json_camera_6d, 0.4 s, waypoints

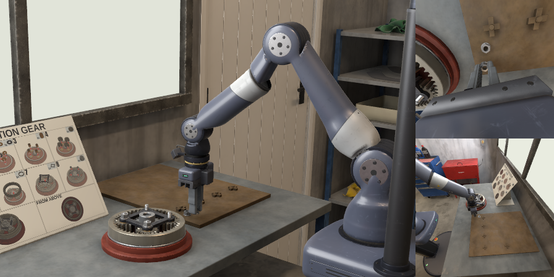R -33 189 1790, -2 97 25, 50 -20 84, 16. Base. Camera 673, 2 -97 -25
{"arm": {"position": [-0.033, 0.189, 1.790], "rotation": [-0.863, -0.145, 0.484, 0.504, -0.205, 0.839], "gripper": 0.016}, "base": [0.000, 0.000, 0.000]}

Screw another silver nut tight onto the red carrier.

{"arm": {"position": [-0.053, 0.167, 1.769], "rotation": [-1.000, -0.024, 0.009, 0.014, -0.249, 0.968], "gripper": 0.000}, "base": [0.000, 0.000, 0.000]}
